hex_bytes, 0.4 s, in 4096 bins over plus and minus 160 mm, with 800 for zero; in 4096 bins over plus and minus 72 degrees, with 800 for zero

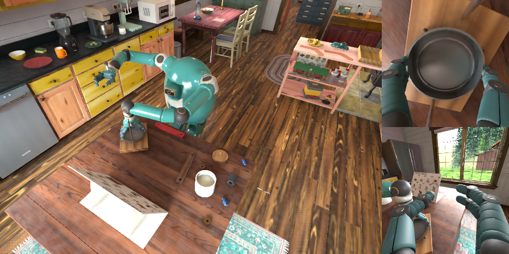R -507 660 1093, -5 0 -100, -100 -1 5, 40, tips 0 -29 146, 12 28 147, -12 28 147. L -338 937 954, -4 99 9, 89 0 46, 126, tips 0 76 145, 12 -72 147, -12 -72 146. Base. Camera 1898, 2 67 74, 100 -3 0

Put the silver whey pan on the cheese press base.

800800800800800800AE08008008008008008008008008008018017F7800800800000800A457A180065A7B08006287B1800800800
